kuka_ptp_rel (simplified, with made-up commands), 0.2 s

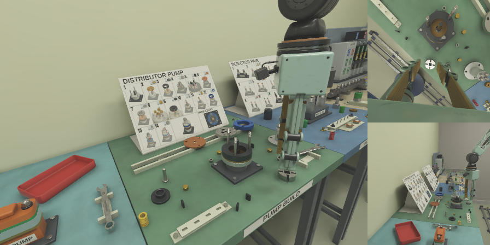R joints 37 22 120 1 38 -25, 517 -368 80, 1 1 -100, -22 -98 -1, 61. Torso joints 9. Base. Camera 695 54 344, 17 -91 -37, -99 -15 -9

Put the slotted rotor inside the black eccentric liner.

PTP_REL {A1 0.58, A2 0.30, A3 0.63, A4 -0.02, A5 -0.95, A6 -0.57}
